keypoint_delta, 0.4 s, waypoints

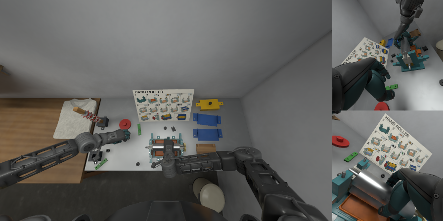R 7 805 43, 3 100 -1, 2 1 100, 63, tips 15 7 124, 24 86 126, 7 86 126, -10 40 64. L -268 727 84, 0 100 0, -88 1 -47, 35, tips 15 -22 124, 21 -72 126, 4 -72 125, -12 -72 121. Base. Head 0 69. Camera 1723, 0 93 36, 100 0 0

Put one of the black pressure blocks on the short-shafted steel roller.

R501493500499500515499500486t500510500i500491500m500490500r500500502 L500500500500499500500500500t500500500i500499500m500499500 B500500500
